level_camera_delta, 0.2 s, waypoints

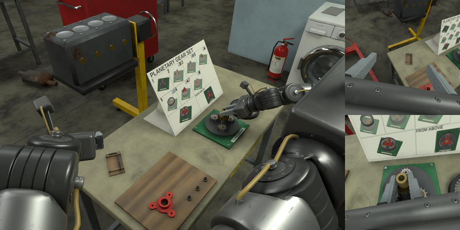R 231 721 889, -70 61 38, 48 0 88, 24. L -222 418 414, -25 56 79, 97 8 24, 110. Base. Camera 821, 1 64 77, 100 -1 0

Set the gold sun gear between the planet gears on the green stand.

R500508500500500500476 L500500499 B500500500
